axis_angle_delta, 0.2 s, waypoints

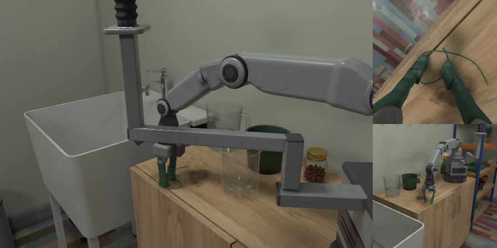R 317 479 16, 3 6 -100, 96 -29 1, 24. Camera -526 299 519, 92 13 -37, 13 -99 -3

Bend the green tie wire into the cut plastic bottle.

position: -0.8 0.1 0.8; rotation: 0.97 -0.25 0.00 4.5; gripper: 1.7
